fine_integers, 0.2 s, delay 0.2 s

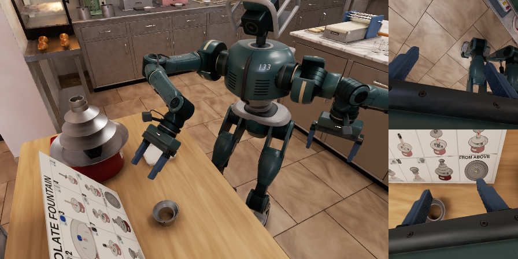R 666 -76 163, 75 -15 -64, -20 -98 0, 76. L 279 359 151, 0 0 -100, 0 -100 0, 110. Base. Camera 1003 349 668, -66 -47 -58, -56 83 -2
66568,-7569,16331,27600,-2774,12835,7570,27900,35880,15060,31394,13,67,11000,0,0,0

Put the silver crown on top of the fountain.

65587,-3069,11815,27682,-2570,12847,10170,27908,35883,15067,31396,11,68,11000,-2,-3,1
